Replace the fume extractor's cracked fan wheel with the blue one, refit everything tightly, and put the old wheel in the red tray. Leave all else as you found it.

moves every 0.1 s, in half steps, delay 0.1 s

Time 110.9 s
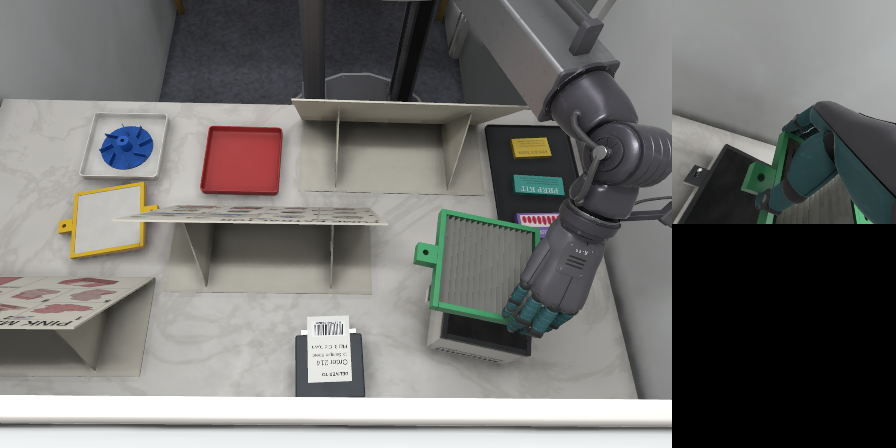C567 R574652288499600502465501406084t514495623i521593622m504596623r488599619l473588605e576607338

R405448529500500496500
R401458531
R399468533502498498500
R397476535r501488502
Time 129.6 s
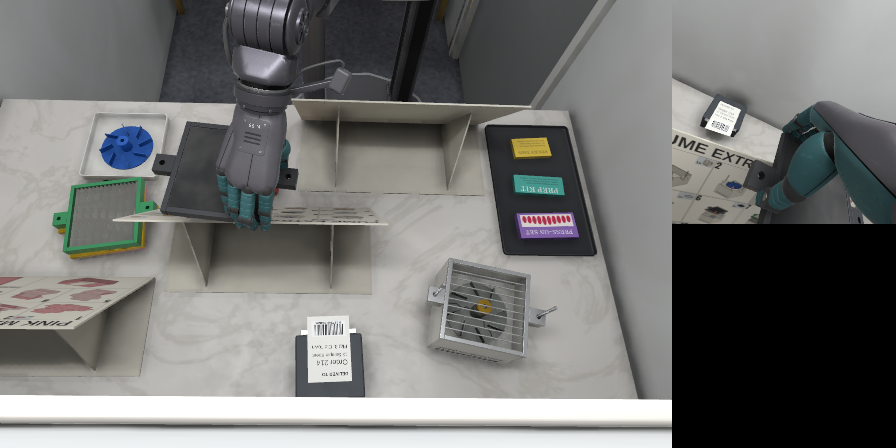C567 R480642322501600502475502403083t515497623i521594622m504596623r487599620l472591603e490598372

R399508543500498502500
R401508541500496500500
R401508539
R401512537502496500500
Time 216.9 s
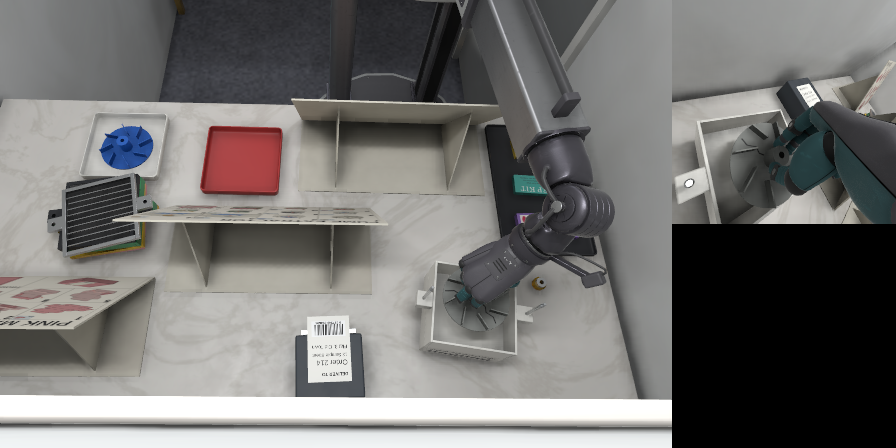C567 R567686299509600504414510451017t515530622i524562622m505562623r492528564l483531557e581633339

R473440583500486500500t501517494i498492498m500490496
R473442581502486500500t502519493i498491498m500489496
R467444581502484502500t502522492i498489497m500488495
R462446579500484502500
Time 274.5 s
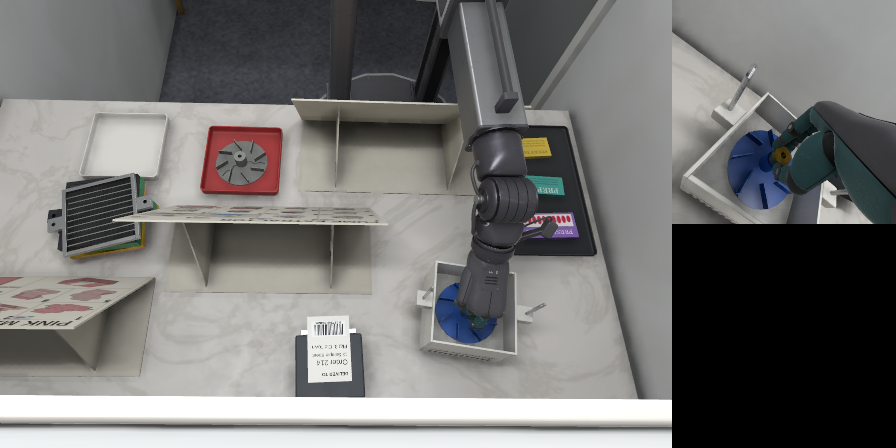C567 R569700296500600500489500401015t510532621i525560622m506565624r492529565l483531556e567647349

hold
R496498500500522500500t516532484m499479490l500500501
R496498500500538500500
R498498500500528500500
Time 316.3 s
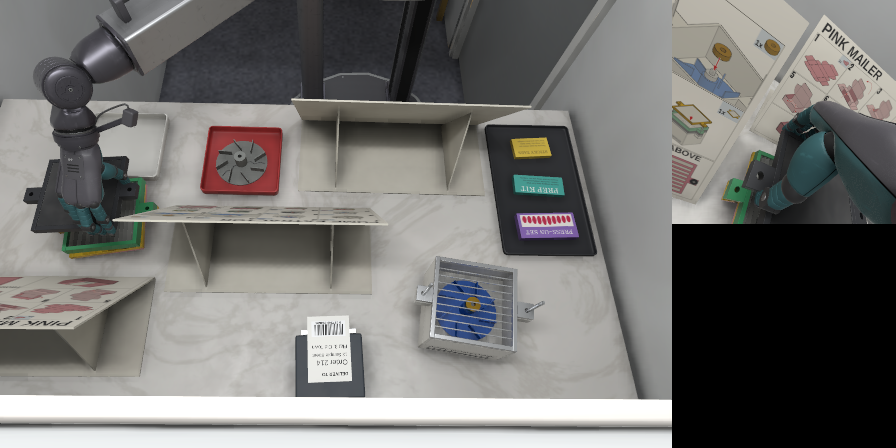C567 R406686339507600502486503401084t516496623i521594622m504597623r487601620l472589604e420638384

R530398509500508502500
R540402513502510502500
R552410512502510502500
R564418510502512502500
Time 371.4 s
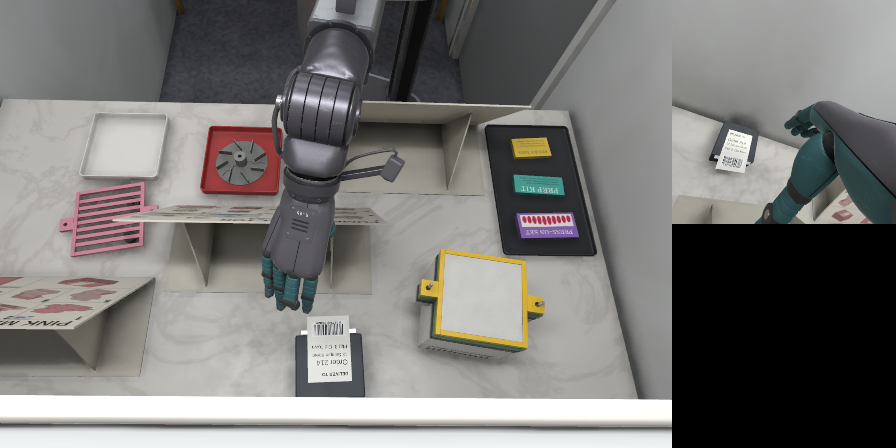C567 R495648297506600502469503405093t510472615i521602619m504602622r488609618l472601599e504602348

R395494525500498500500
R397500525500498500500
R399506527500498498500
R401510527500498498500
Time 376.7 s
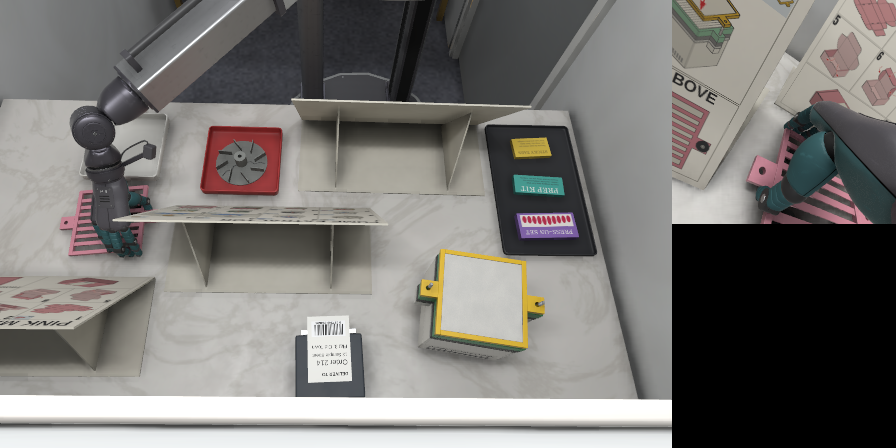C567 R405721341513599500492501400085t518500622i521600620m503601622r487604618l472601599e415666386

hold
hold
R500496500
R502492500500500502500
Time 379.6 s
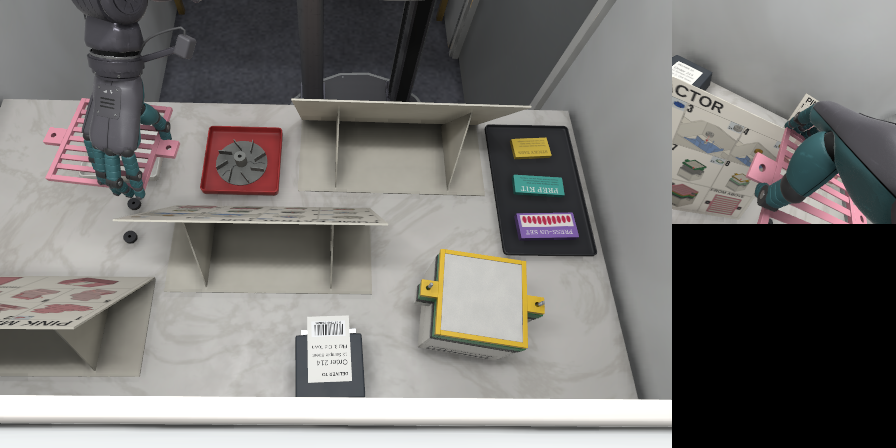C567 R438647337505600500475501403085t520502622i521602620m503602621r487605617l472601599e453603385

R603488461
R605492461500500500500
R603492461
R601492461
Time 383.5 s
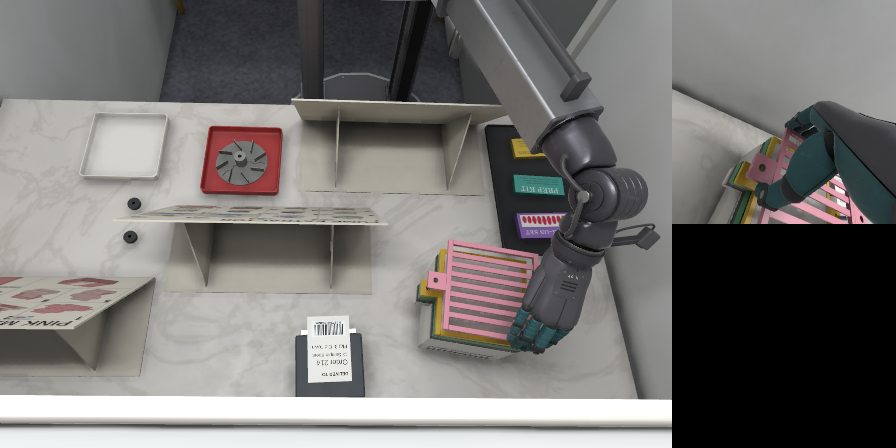C567 R585676287498600502473502404085t520502622i521602620m503602621r487605617l472601599e582626338

R496516500502502506500
R498516500500500506500
R498510500
R498508500500500500500
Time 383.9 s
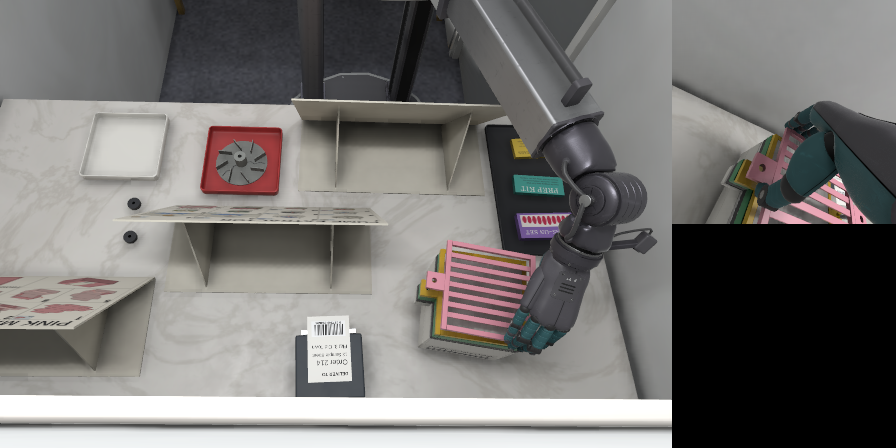C567 R585678287495600503473501404085t520502622i521602620m503602621r487605617l472601599e583628337

R496508498500500498500
R496506500500500496500
R498504500500500494500
R498502500498500494500
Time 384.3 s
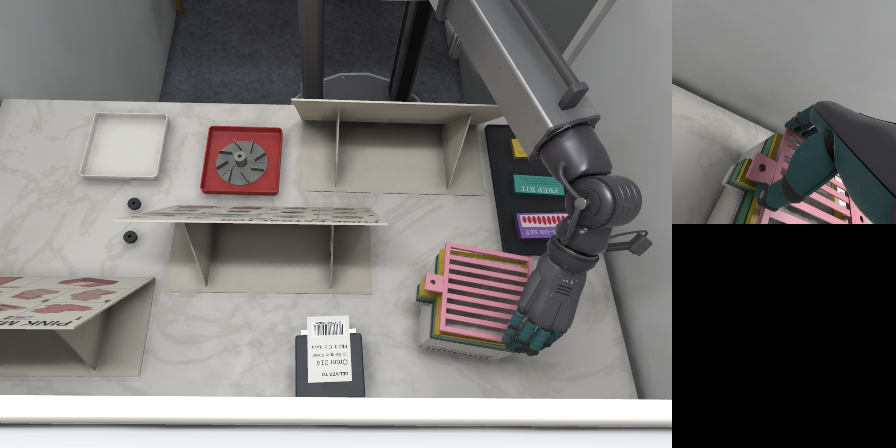C567 R584680287496600503473502404085t520502622i521602620m503602621r487605617l472601599e582630337

R496502500498500494500
R496502500
hold
hold
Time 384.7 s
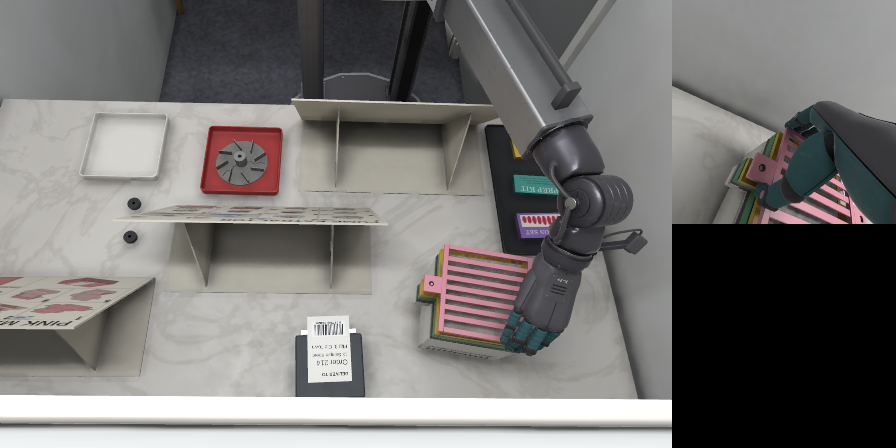C567 R584681287500600502473502404085t520502622i521602620m503602621r487605617l472601599e581631338

hold
R498504500
R498508498502498500500
R500508496
R502504498500498500500
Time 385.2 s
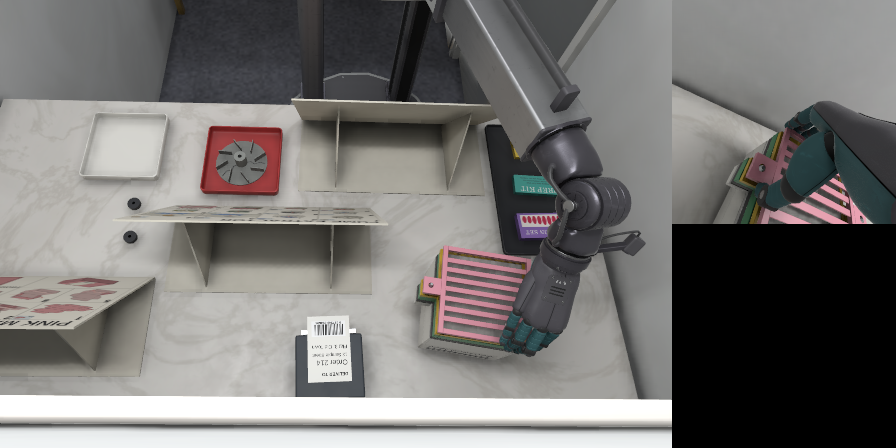C567 R585682287500600503473503404085t520502622i521602620m503602621r487605617l472601599e580631338

R502502502500500500500
R498502504500502500500
R496502504
R492502502
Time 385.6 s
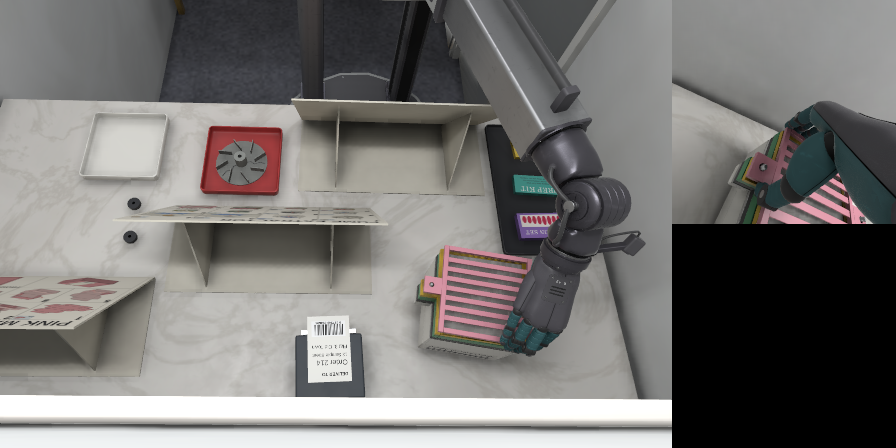C567 R585683287500600502473503404085t520503622i520602619m503603621r487605617l472601599e581632338

R492500498
R496500494500498500500
R500500496
R500500500500500500500
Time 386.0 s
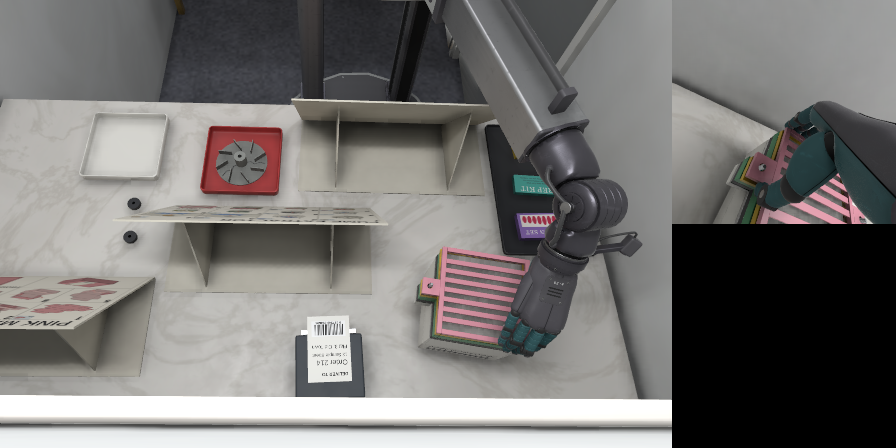C567 R584683287500600502474502404085t520502622i520602620m503602621r487605618l472601599e580632338

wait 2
R498498500
hold
Rt492493500i500499500m500509499r499508497
Rt490480498i501513494m500516497r498517493
Rt489471494i502515493m500519495r497523488
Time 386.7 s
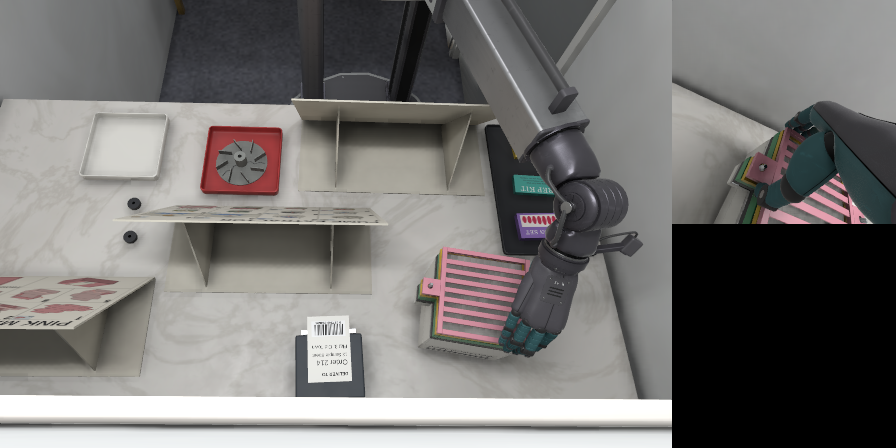C567 R585683287500600502473502404088t519500622i520602619m503605621r487607617l472601599e580632338

Rt491474492i502516492m500511497r499510495
Ri500501499m500498500r500497501
Rt496496497i499494503m500493502r501490505
Ri499492504m500493502
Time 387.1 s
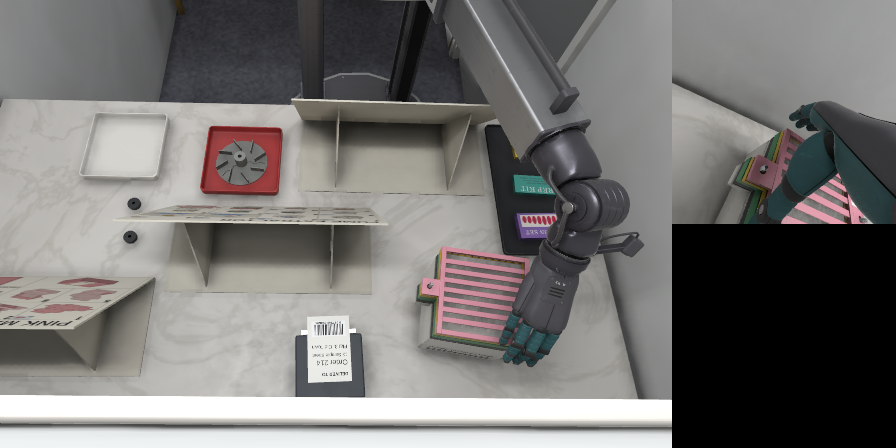C567 R585683287500600502473502404093t514473617i522616613m503617618r485620611l472601599e581632338

Rr501496502
hold
Rt498500500i500499501
hold
hold
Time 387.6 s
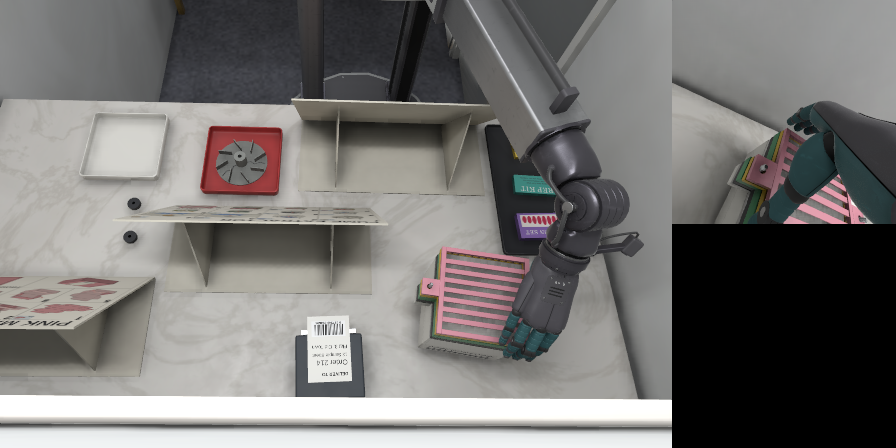C567 R585683287500600502473502404093t515474617i521609616m503612620r486614614l472601599e581632338

hold
R498480500t498500500
R498462500t498501500
R498458500
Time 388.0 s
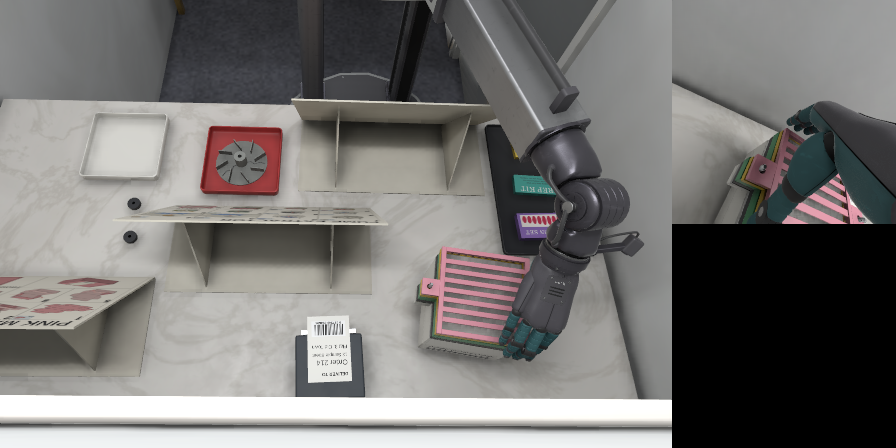C567 R585682287500600502473502404093t515474617i521609617m503612620r486614614l472601599e581631338

R498464500m500500501r500500501
R498476500m501500501r500500502
Ri501500500r500499502
Rr500500501
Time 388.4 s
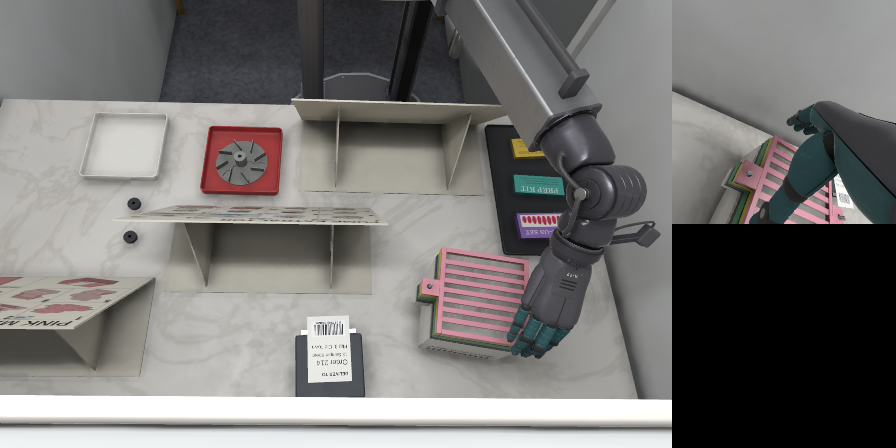C567 R585674287500600502474502404093t514476617i521609617m503612620r486614615l472601599e580625338

hold
hold
Rm500500501
hold
R500500500
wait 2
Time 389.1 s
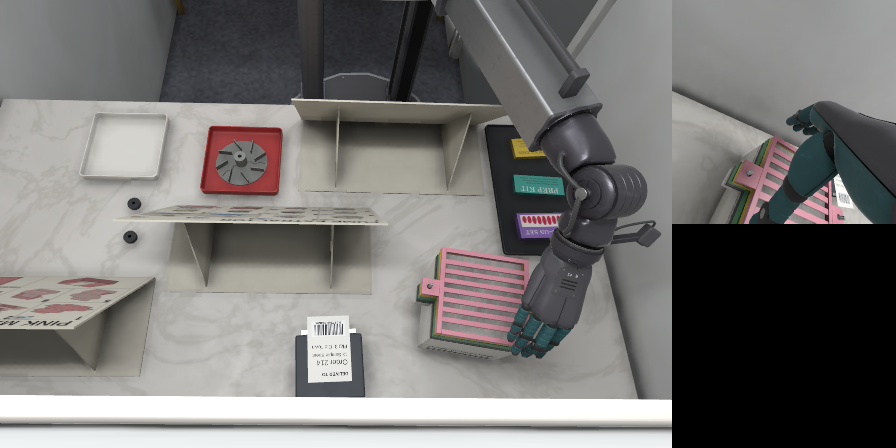C567 R585674287500600502474502404093t514476617i522609617m504612622r486614616l472601599e581625338

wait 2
Rt500503501i500499500m500498500r500492503l500499501
Rt501508503i501497501m501496500r501468506l501484506
Rt501511504i502495502m502494501r502437492l505457503
Rt501510504m502495501r505428464l508439484
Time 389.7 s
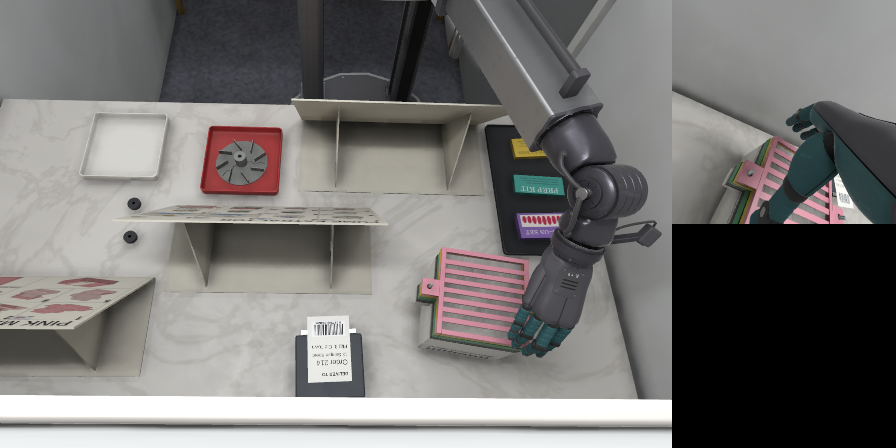C567 R585674287500600502474502404093t514480619i522607617m504610622r487596621l472593602e581625338

Rt501507502r505448458l508449470
Rt501505501r503477468l506471469
Rr501495487l503492485
Rr500499495
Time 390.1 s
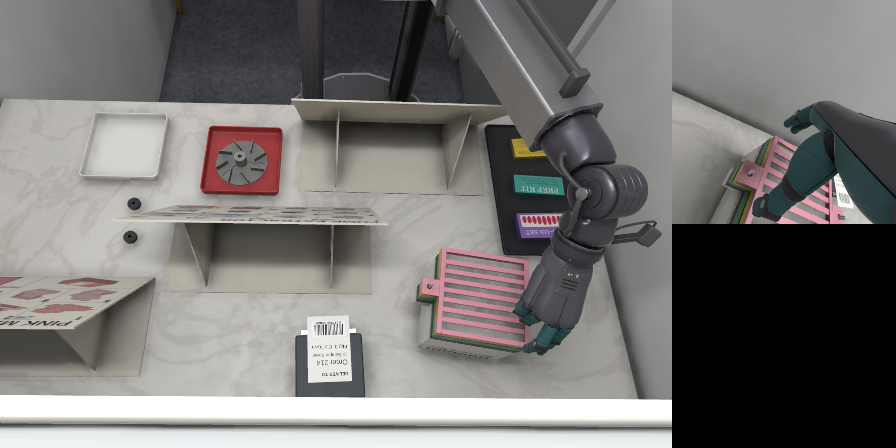C567 R585674287500600502474502404093t515490622i524604619m506606623r491532581l480534576e581625338

R488488504t500505500i500497501m500496500l502499496
R469466515t500508500i500494502m500492500
R447452528500502498500t500511500i500491503m500490500
R429452540t500511500i500492502m500489500l501500499
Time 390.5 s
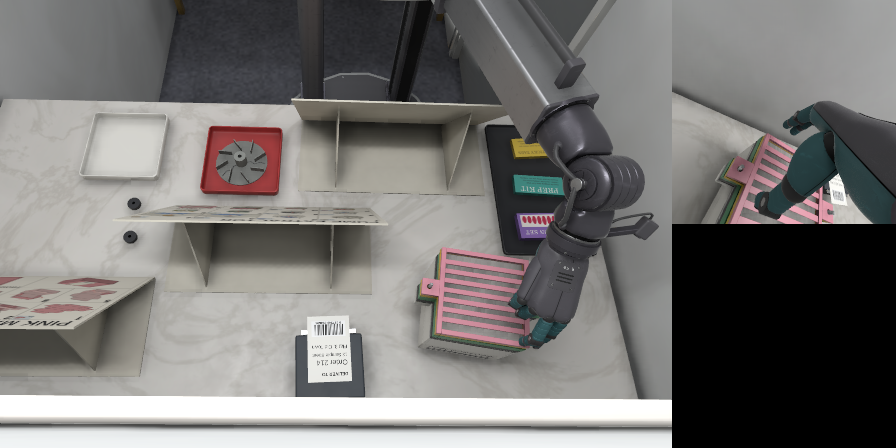C567 R581670289500600502473502404089t515496622i524600620m506600623r491532578l481532571e578622339

R416458547500502500500t500511500i500492502m500489500
R414460549t499511500i500491501m500488500
R414462547t500510500i500490501m500488500
R414460547502502502500t500508500i500489500m500488500
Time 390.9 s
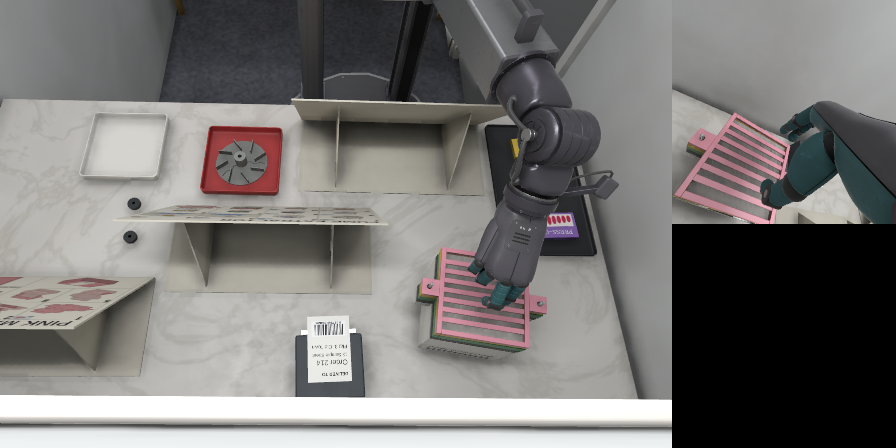C567 R564661300501600502472502404064t515509622i524589623m506587623r491532578l481532571e564614350

R414460547t500506500i500489500m500489500
R412464547500504500500t500504500i500489500m500495500
R410468549t500505500i500494500m500495500
R410472547502504500500t500506500i500496500
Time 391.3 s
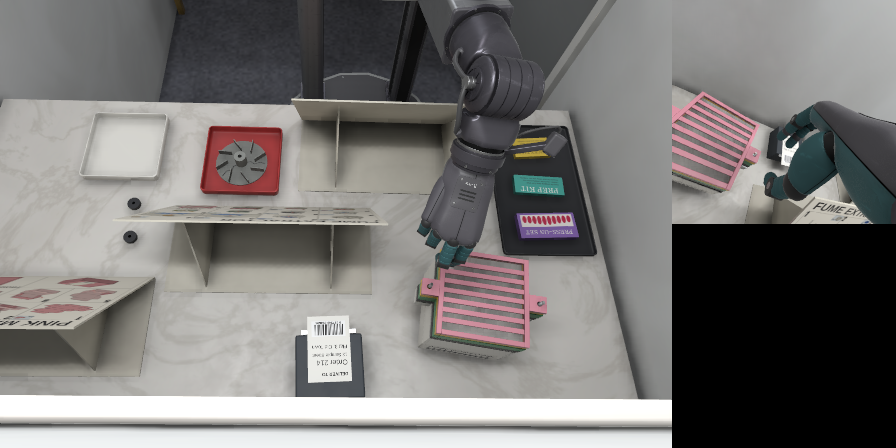C567 R545652310501600501470502405044t515516622i524576623m506575623r491532578l481532571e548607360

R408478545502504502500t500502499i500497500m500495499
R406484547500504502500t502522494i499486498m500486496r500499496l501499497
R406490547500506500500t500497500i500499500m500501500r500499500l501500500
R404496545500506500500t499498501i500503500
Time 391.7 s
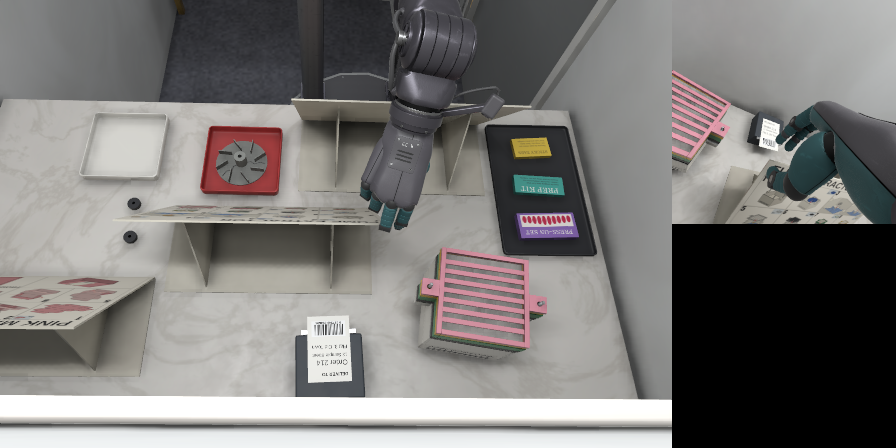C567 R525648321501600501468501405023t516528620i523567622m506566621r491531577l482532569e532603371

R405504543502508502500t499492503r500500502
R404508545502508502500
R407514543500508500500
R407520541500508500500
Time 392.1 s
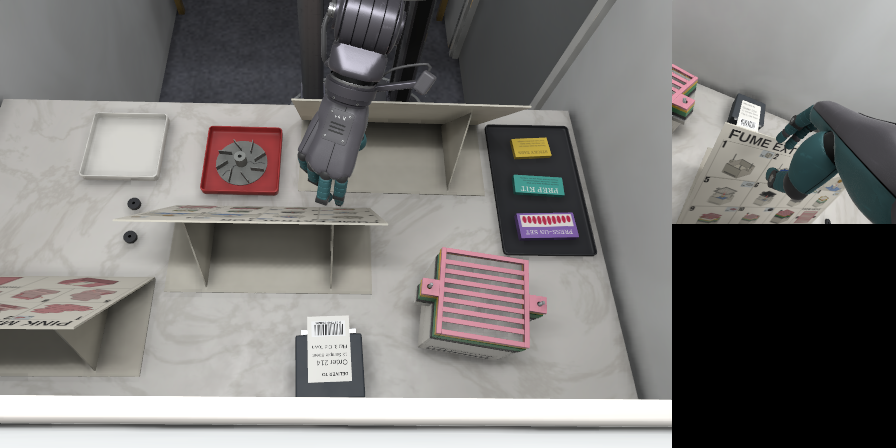C567 R504648331501600501462501407036t515522622i524573623m506573623r491531578l482532570e516604380

R407524539500510502500
R407528537502510502500
R405530537502510502500
R405532535500510502500
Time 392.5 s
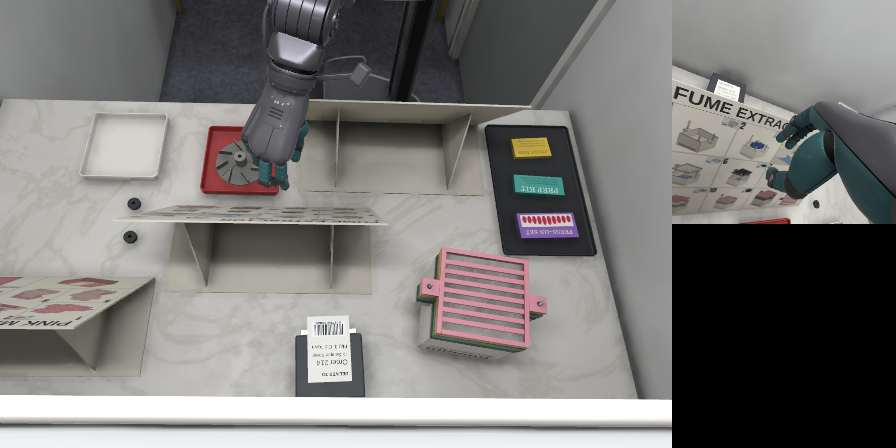C567 R484654340501600501456502410036t515522622i524573623m506573623r492531578l482532570e501608388

R409536531500508500500
R409540529500508500500
R409544527500508502500
R409546525500508502500
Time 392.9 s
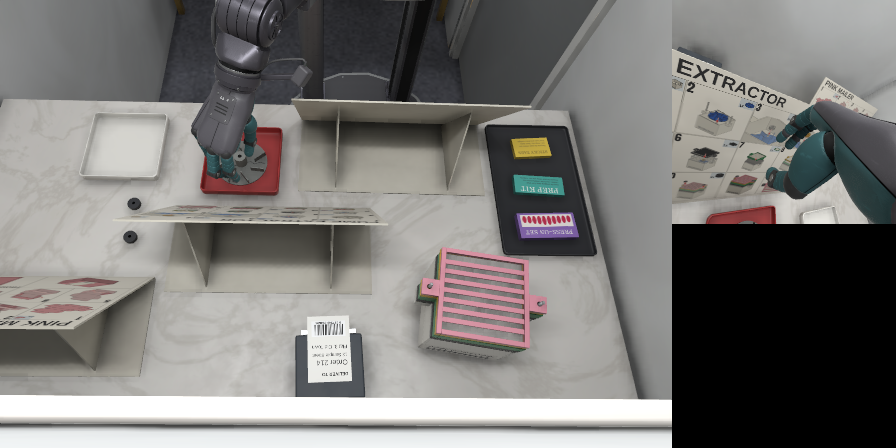C567 R464662347501600501451501413036t515522622i524573623m506573623r492531578l482532570e486615394

R411548521500508502500
R411550519500508502500
R411556517500508502500
R414558513500506502500
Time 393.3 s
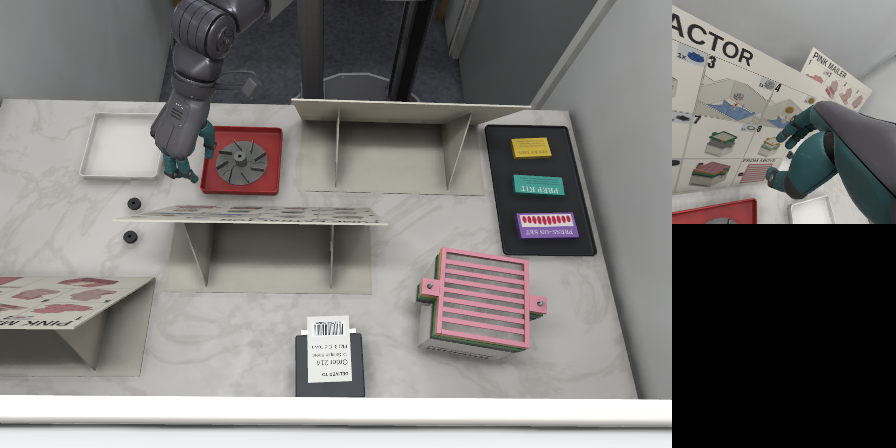C567 R444673352501600500446501416036t515522622i524573623m506573623r492531578l482532570e471623397

R418558511500506502500
R418560509500506502500
R418562509500506502500
R418562507500506502500
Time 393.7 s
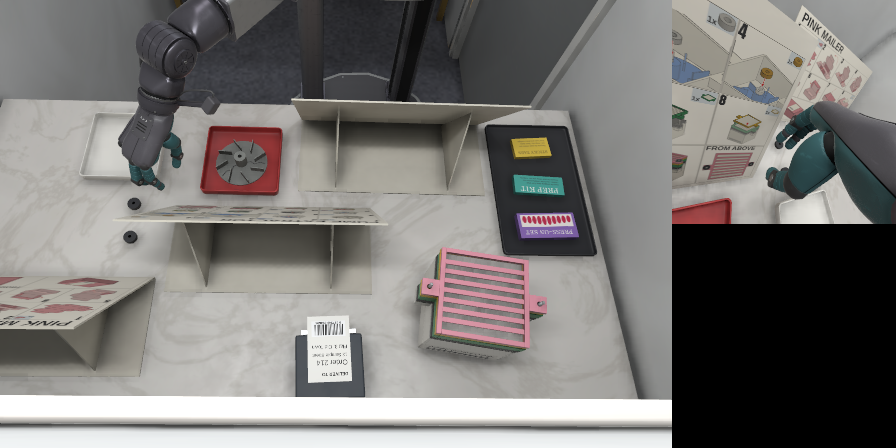C567 R425686354500600500442500418036t515522622i524573623m506573623r492531578l482532570e456634399

R418562507
R418564507500504502500
R422566507500506502500
R432572506500506502500
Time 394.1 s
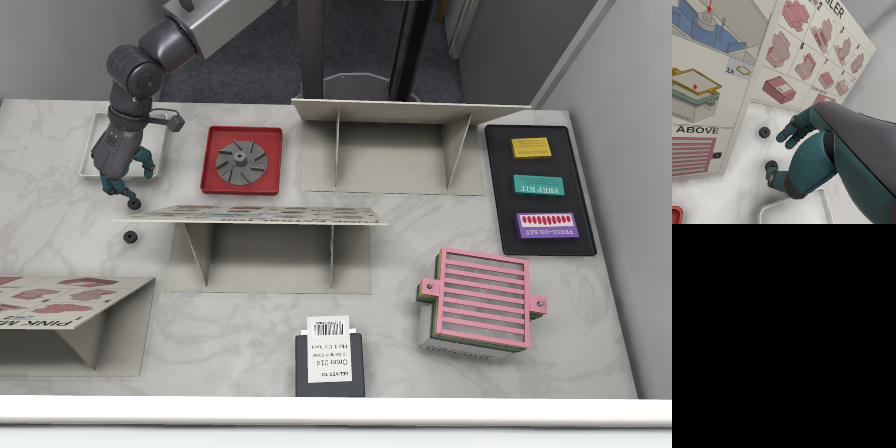C567 R407700357500600500439500420036t515522622i524573623m506573623r492531578l482532570e440646399

R450572504
R472566501500502500500
R488548500
hold
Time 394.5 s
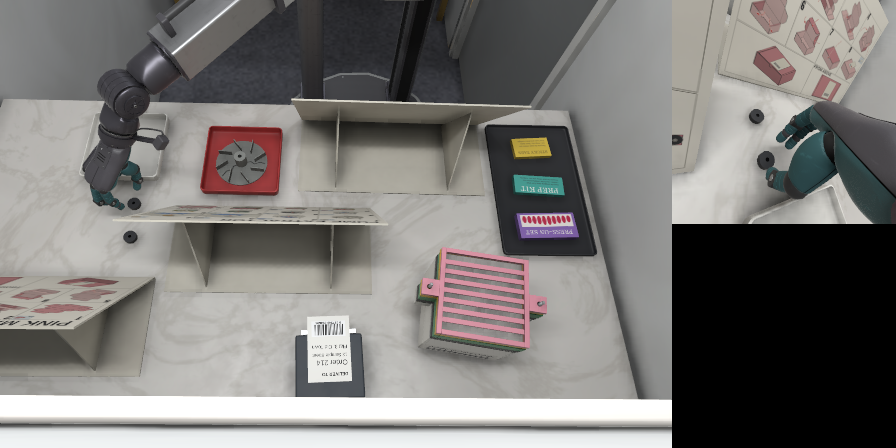C567 R397715358500600500437501422036t515522622i524573623m506573623r492531578l482532570e430659399

R502504498
hold
hold
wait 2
R504498498
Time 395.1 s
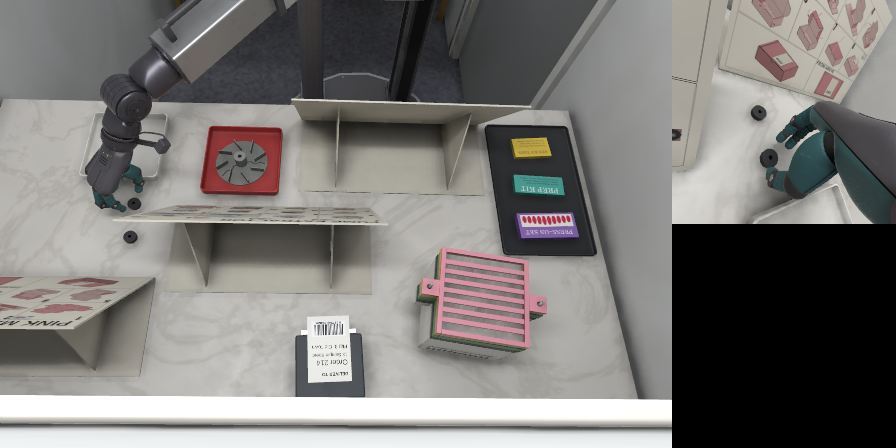C567 R397717358500600500437500422036t515522622i524573623m506573623r492531578l482532570e430661399

hold
R502500498
hold
hold
R500512496
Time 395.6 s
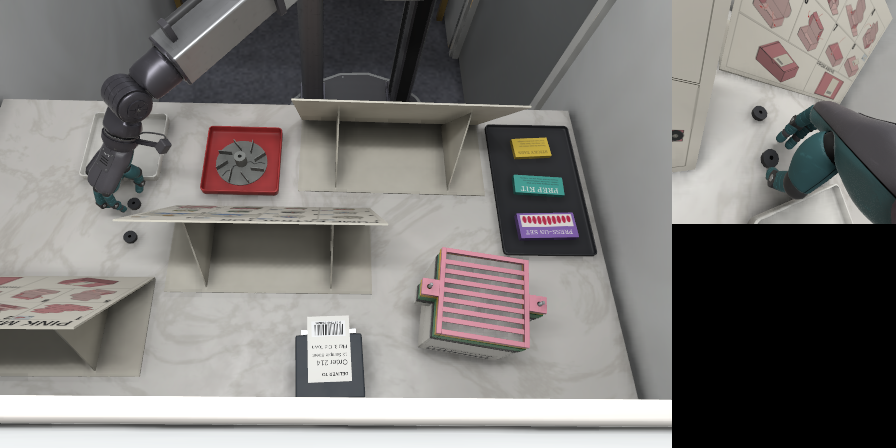C567 R398716358500600500437500422036t515522622i524573623m506573623r492531578l482532570e430661398

R502526494
R502528496
R500520498
R500510498
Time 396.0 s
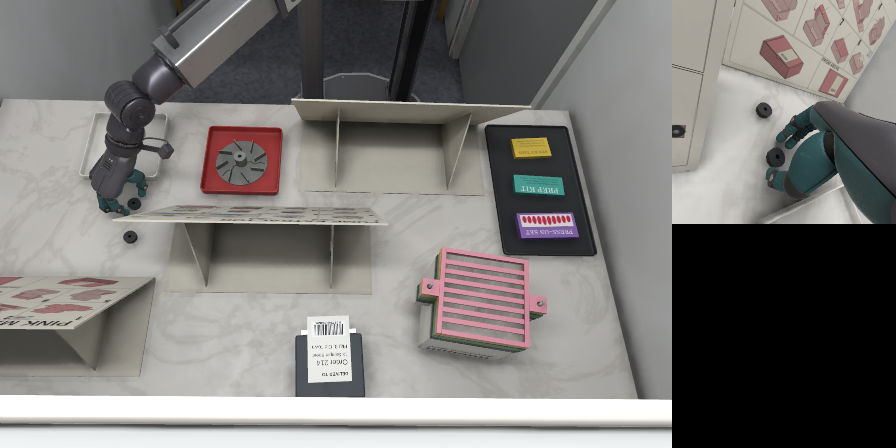C567 R398721357500600500437500422036t515522622i524573623m506573623r492531578l482532570e430665398

hold
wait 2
Rt500505500i500498500m500497500
Rt500506500i500497500m500496500
Rt500506500m500496500
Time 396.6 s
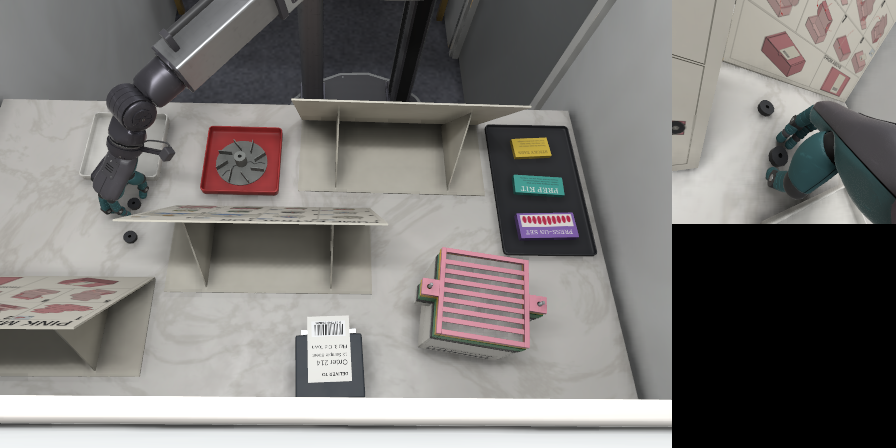C567 R398722357500600500437500422035t515523622i524573623m506573623r492531578l482532570e430666398

Rt500505499i500497500m500496500
Rt500505499i500497500m500496500
Rt500504500m500496500
Ri500497500m500496500
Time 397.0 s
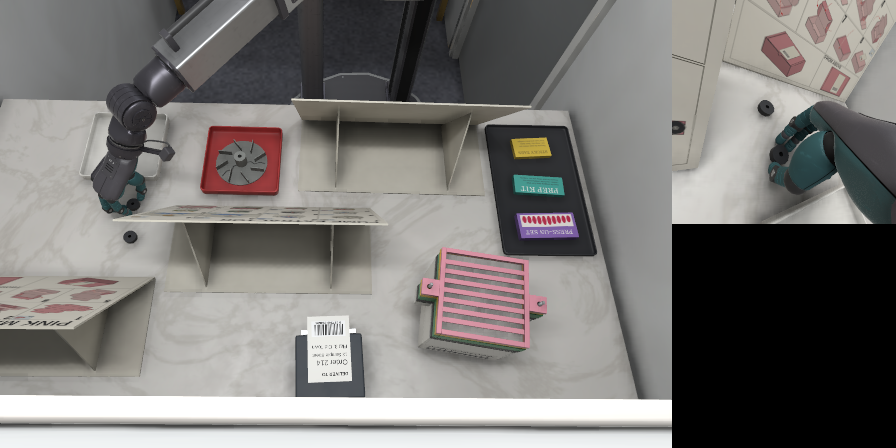C567 R398722357500600500437500422024t515530622i524569623m506568623r492531578l482532570e430666398

Rt500498500i500497500m501500500
hold
Ri500497501
Ri500497500
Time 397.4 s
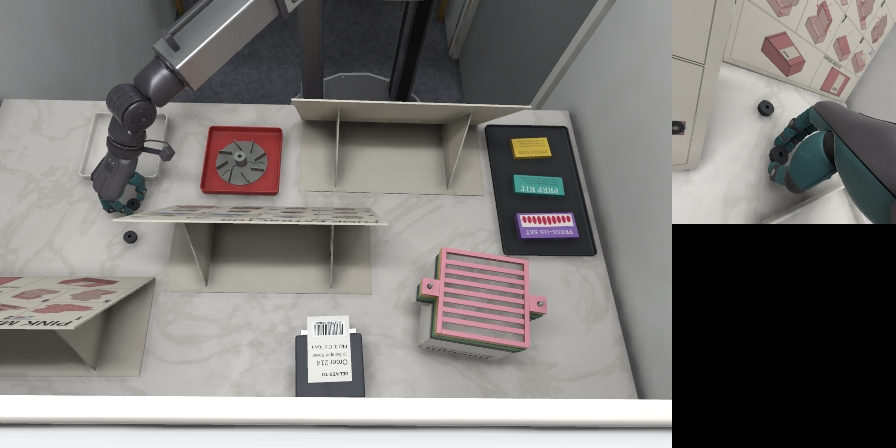C567 R398722357500600500437500422023t515529622i524566623m507567623r492531578l482532570e430666398

Ri500496500
Ri500494499
hold
Rt500504499i499499500m499498499r500500499
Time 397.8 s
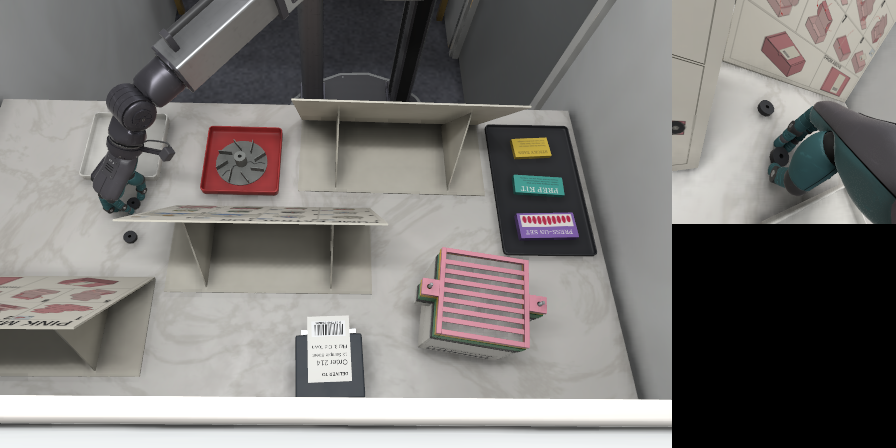C567 R398722357500600500437500422022t515528622i524563623m507567623r492531578l482532570e430666398

Rt501510498i499499500m499496499r500499496l501500497
R500494498t501509498l501499496
R500482498i500496499r500499496l502499496
R502474500t500507498i499495499m500495499r500499496l502499496
